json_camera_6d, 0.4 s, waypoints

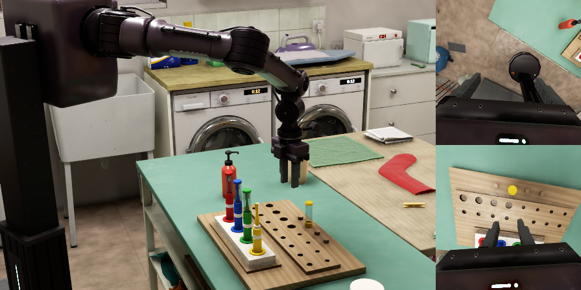R 202 101 1653, 3 95 32, 55 25 -80, 36. L -374 -360 1955, 3 95 32, 69 21 -69, 110. Base. Camera 809, -3 -95 -32
{"right": {"position": [0.202, 0.101, 1.653], "rotation": [0.836, -0.200, 0.511, 0.547, 0.251, -0.798], "gripper": 0.036}, "left": {"position": [-0.374, -0.360, 1.955], "rotation": [0.721, -0.244, 0.648, 0.692, 0.210, -0.691], "gripper": 0.110}, "base": [0.000, 0.000, 0.000]}

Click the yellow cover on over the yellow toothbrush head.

{"right": {"position": [0.262, 0.142, 1.688], "rotation": [0.836, -0.204, 0.509, 0.547, 0.249, -0.799], "gripper": 0.036}, "left": {"position": [-0.374, -0.360, 1.955], "rotation": [0.721, -0.242, 0.649, 0.692, 0.210, -0.691], "gripper": 0.110}, "base": [0.000, 0.000, 0.000]}
